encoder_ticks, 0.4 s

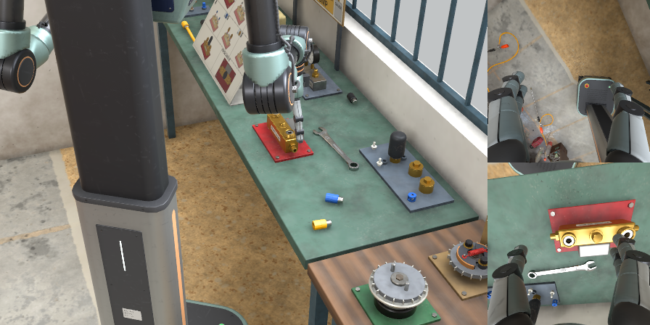R joints -17 8 105 8 -88 -27, 323 -277 94, 0 0 -100, 87 49 0, 126, tips 0 -74 146, 12 74 147, -12 74 147. L joints -25 5 129 0 -89 92, 332 269 195, 25 8 -97, -1 -100 -8, 126, tips 0 75 145, 12 -74 147, -12 -74 147. Torso joints 931. Base. Camera -1138 -524 1043, 78 20 -59, 24 -97 -1
1857,2144,3244,2141,1048,1736,126,0,-74,146,12,74,147,-12,74,147,1758,2110,3513,2046,1034,3091,126,0,75,145,12,-74,147,-12,-74,147,931,0,0,2048

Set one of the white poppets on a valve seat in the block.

1865,2195,3229,2190,1056,1808,106,0,-61,145,12,59,146,-12,59,146,1759,2108,3513,2045,1034,3090,126,0,75,145,12,-74,147,-12,-74,147,931,0,0,2048
